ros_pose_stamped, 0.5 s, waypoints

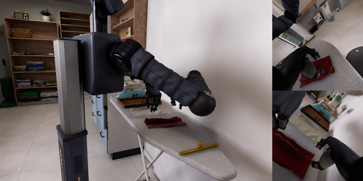R 480 -164 982, 0 0 -100, 26 97 0, 52, tips 15 13 124, 23 80 125, 6 81 125, -10 40 66, -21 39 59. L 306 -112 983, 0 0 -100, 26 97 0, 44, tips 15 -18 124, 24 -76 125, 6 -77 125, -10 -40 66, -21 -39 59. Base. Camera -295 -763 1289, 59 78 -23, 80 -60 3
right_pose: {position: {x: 0.4798, y: -0.1643, z: 0.9817}, orientation: {x: -0.129, y: -0.992, z: 0.000, w: 0.002}}
right_gripper: {position: 0.0519}
right_thumb: {thumb_x: 0.0153, thumb_y: 0.0134, thumb_z: 0.1243}
right_index: {index_x: 0.0233, index_y: 0.0800, index_z: 0.1251}
right_middle: {middle_x: 0.0061, middle_y: 0.0806, middle_z: 0.1250}
right_ring: {ring_x: -0.0098, ring_y: 0.0398, ring_z: 0.0660}
right_little: {little_x: -0.0212, little_y: 0.0391, little_z: 0.0595}
left_pose: {position: {x: 0.3056, y: -0.1117, z: 0.9829}, orientation: {x: 0.129, y: 0.992, z: 0.000, w: 0.000}}
left_gripper: {position: 0.0439}
left_thumb: {thumb_x: 0.0151, thumb_y: -0.0176, thumb_z: 0.1238}
left_index: {index_x: 0.0238, index_y: -0.0764, index_z: 0.1255}
left_middle: {middle_x: 0.0062, middle_y: -0.0765, middle_z: 0.1251}
left_ring: {ring_x: -0.0097, ring_y: -0.0399, ring_z: 0.0657}
left_little: {little_x: -0.0215, little_y: -0.0394, little_z: 0.0594}
base: {forward: 0.0000, left: 0.0000, turn_left: 0.000}

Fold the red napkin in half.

right_pose: {position: {x: 0.4263, y: -0.2140, z: 0.9760}, orientation: {x: -0.122, y: -0.992, z: 0.017, w: 0.001}}
right_gripper: {position: 0.0960}
right_thumb: {thumb_x: 0.0152, thumb_y: -0.0110, thumb_z: 0.1232}
right_index: {index_x: 0.0233, index_y: 0.1042, index_z: 0.1243}
right_middle: {middle_x: 0.0062, middle_y: 0.1055, middle_z: 0.1252}
right_ring: {ring_x: -0.0098, ring_y: 0.0399, ring_z: 0.0661}
right_little: {little_x: -0.0214, little_y: 0.0395, little_z: 0.0591}
left_pose: {position: {x: 0.3181, y: -0.0643, z: 0.9819}, orientation: {x: 0.131, y: 0.991, z: 0.037, w: 0.006}}
left_gripper: {position: 0.0960}
left_thumb: {thumb_x: 0.0150, thumb_y: 0.0116, thumb_z: 0.1233}
left_index: {index_x: 0.0238, index_y: -0.1023, index_z: 0.1256}
left_middle: {middle_x: 0.0062, middle_y: -0.1054, middle_z: 0.1252}
left_ring: {ring_x: -0.0098, ring_y: -0.0398, ring_z: 0.0657}
left_little: {little_x: -0.0213, little_y: -0.0395, little_z: 0.0594}
